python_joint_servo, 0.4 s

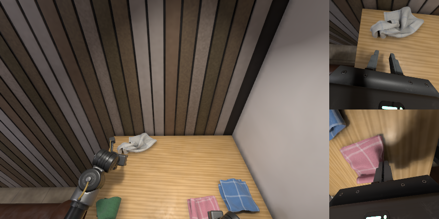R joints -21 6 -12 122 -18 -88 121, 300 -191 847, 21 4 -98, -98 0 -21, 3. L joints 11 10 -13 101 -9 -74 17, 586 237 930, 59 2 -80, -11 -99 -10, 30. Torso joints 901. Base. Head 0 38. Camera 136 0 1610, 79 0 -62, 0 -100 0
right.servo_j([-0.365, 0.101, -0.205, 2.138, -0.316, -1.543, 2.116])
right.gripper.move(0.003)
left.servo_j([0.197, 0.180, -0.234, 1.762, -0.154, -1.296, 0.289])
left.gripper.move(0.030)
torso.move(0.901)
base.move(0.000, 0.000, 0.000)
head.move(0.000, 0.664)

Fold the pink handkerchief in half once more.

right.servo_j([-0.363, 0.106, -0.211, 2.137, -0.316, -1.545, 2.123])
right.gripper.move(0.013)
